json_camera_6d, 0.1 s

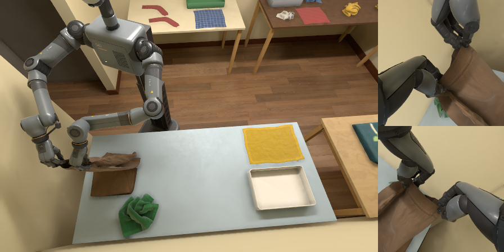R -653 177 926, 11 53 84, 21 81 -54, 0, tips 16 46 120, 24 54 124, 6 54 124, -13 50 121. L -537 197 938, 10 53 85, 39 -80 45, 1, tips 15 -35 124, 24 -51 125, 6 -54 127, -13 -48 121. Base. Camera 1329, 0 -47 -88
{"right": {"position": [-0.653, 0.177, 0.926], "rotation": [0.971, -0.238, 0.029, 0.214, 0.811, -0.545], "gripper": 0.000, "thumb": [0.016, 0.046, 0.120], "index": [0.024, 0.054, 0.124], "middle": [0.006, 0.054, 0.124], "ring": [-0.013, 0.050, 0.121]}, "left": {"position": [-0.537, 0.197, 0.938], "rotation": [-0.916, -0.281, 0.285, 0.387, -0.803, 0.453], "gripper": 0.001, "thumb": [0.015, -0.035, 0.124], "index": [0.024, -0.051, 0.125], "middle": [0.006, -0.054, 0.127], "ring": [-0.013, -0.048, 0.121]}, "base": [0.000, 0.000, 0.000]}

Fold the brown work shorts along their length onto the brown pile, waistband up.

{"right": {"position": [-0.654, 0.191, 0.917], "rotation": [0.972, -0.235, 0.029, 0.212, 0.809, -0.548], "gripper": 0.000, "thumb": [0.021, 0.068, 0.109], "index": [0.022, 0.037, 0.116], "middle": [0.006, 0.047, 0.120], "ring": [-0.013, 0.051, 0.121]}, "left": {"position": [-0.539, 0.211, 0.928], "rotation": [-0.916, -0.281, 0.285, 0.388, -0.801, 0.456], "gripper": 0.000, "thumb": [0.021, -0.071, 0.107], "index": [0.022, -0.029, 0.114], "middle": [0.006, -0.040, 0.119], "ring": [-0.013, -0.048, 0.121]}, "base": [0.000, 0.000, -0.001]}
